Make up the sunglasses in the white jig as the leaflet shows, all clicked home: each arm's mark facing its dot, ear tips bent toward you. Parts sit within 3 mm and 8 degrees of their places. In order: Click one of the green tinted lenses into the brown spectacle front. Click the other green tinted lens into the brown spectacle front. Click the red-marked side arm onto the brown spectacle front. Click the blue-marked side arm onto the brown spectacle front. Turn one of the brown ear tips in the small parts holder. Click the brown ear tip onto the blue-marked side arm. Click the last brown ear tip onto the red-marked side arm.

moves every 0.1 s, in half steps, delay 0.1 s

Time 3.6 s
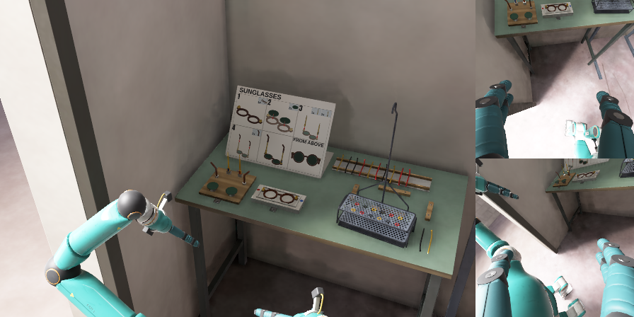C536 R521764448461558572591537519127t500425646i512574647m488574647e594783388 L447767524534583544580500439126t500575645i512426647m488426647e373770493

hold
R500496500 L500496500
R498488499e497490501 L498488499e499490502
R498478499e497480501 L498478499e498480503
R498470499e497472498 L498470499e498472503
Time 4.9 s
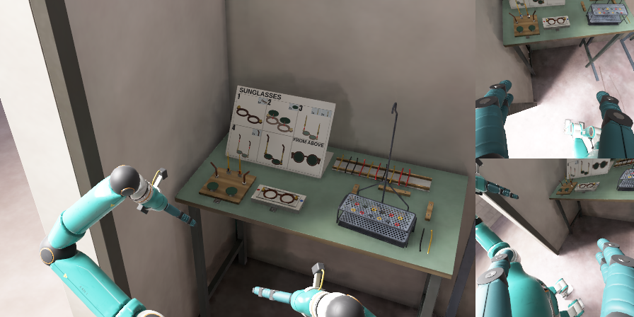C536 R520743447461558572591536520127t500425646i512574647m488574647e591764387 L447746523534583544580499440126t500575645i512426647m488426647e374752495

R500458500e495460494 L500456500e500458500
R499458497e495460494 L498458499e499460502
R499458497e494460491 L498458499e497460501
R498458499e495460489 L500460500e497458501
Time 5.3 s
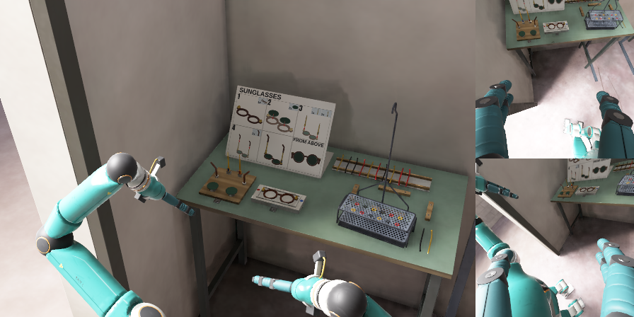C536 R520734447461558572591536520127t500425646i512574647m488574647e590756385 L446737523534583545580499440126t500575645i512426647m488426647e374742495

R498458499501500498500e493458488 L501458498e496458499
R500460500e495460487 L499460497501500498500e496460499
R500462500e493462488 L498460499e496460499
R498462499e492462487 L500460500e496458499
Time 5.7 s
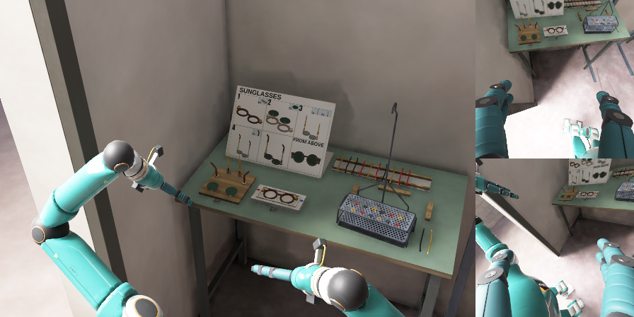C536 R520725447462558572591535520127t500425646i512574647m488574647e589746383 L446728523535582545580499439126t500575645i512426647m488426647e373733494

R498458499e491460484 L500458500e496456499
R500458500e491460482 L498460499e494456498
R500464500e489464480 L500464500e492456497
R500464500e489464478 L502464501e491452492
